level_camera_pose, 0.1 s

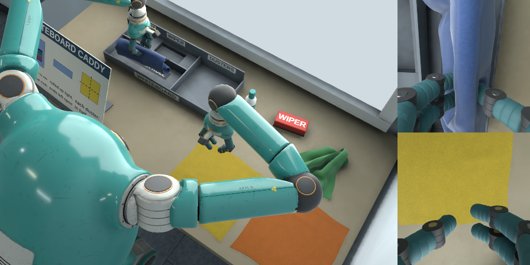R 83 1114 648, 0 100 -1, -80 0 60, 14, tips 0 -16 146, 12 15 147, -12 15 147. L -171 1158 1061, 0 100 -1, -57 -1 -82, 8, tips 0 16 144, 12 -8 146, -12 -9 146. Base. Camera 1264, 2 85 53, 100 -3 0
R521779412500600499420500560014t500500500i500500500m500500500 L457789515500600499443499418008t500500500i500500500m500500500 B500500500

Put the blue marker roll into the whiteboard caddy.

L457792515500600499443499418000t500491496i500509496m500509497
